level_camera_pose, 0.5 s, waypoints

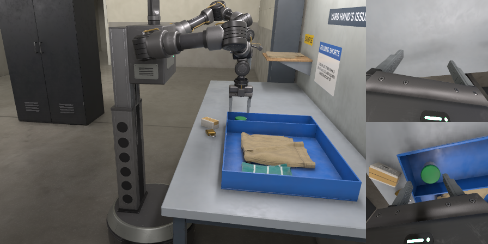R 281 436 1398, 0 100 0, 99 0 -11, 75. L 382 306 1806, 5 100 8, -56 9 -83, 110. Base. Camera 1359, 0 34 94, 100 0 0
R570609599500600500599500489075 L595577701505600508444509417110 B500500500

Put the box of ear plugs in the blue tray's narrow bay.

R548607605500600500590500543075 L595577701505600507444509417110
